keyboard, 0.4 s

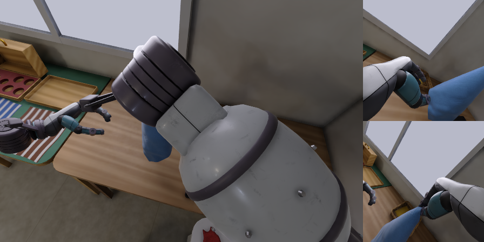R -50 331 341, 4 95 32, -15 -31 94, 0, tips 19 50 154, 30 64 155, 5 62 154. L -249 545 361, 94 33 -11, -12 1 -99, 42, tips 21 -27 153, 30 -90 155, 6 -89 155. Base. Camera 777, 6 81 58, 100 -7 0

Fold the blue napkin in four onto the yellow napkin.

R> a1 r1 w1 k1 q10 j1 L> x1
